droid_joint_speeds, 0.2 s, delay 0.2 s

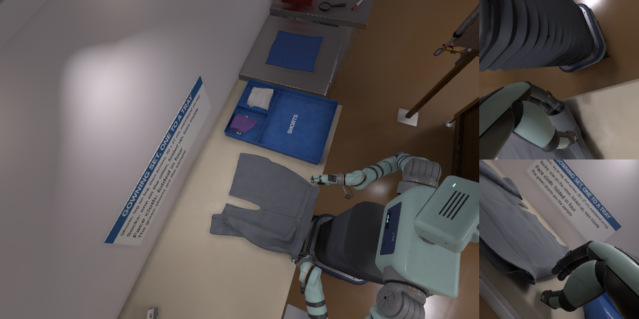R joints -6 38 -30 142 1 -68 64, 367 -176 29, 47 6 -88, 87 13 47, 26, tips 13 20 104, 18 59 105, 4 58 105. L joints 26 64 -29 135 97 -94 -62, 363 214 45, 64 0 -76, 62 58 53, 26, tips 13 -20 104, 18 -59 105, 4 -59 105. Torso joints 255. Base. Camera 501 260 1213, 23 -32 -92, -92 -37 -10

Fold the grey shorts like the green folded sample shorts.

[0.43, 0.60, 0.22, -0.07, 1.27, -0.12, -0.16, 0.65, 0.000, 0.000, 0.000, 0.000, 0.000, 0.000, 0.000, 0.006, 0.000, -0.02, 0.14, 0.10, 0.16, 0.13, 0.07, 0.16, 0.65, -0.001, 0.005, 0.000, 0.000, -0.007, 0.000, 0.000, 0.000, 0.000, 0.001, 0.000, 0.000, 0.00]
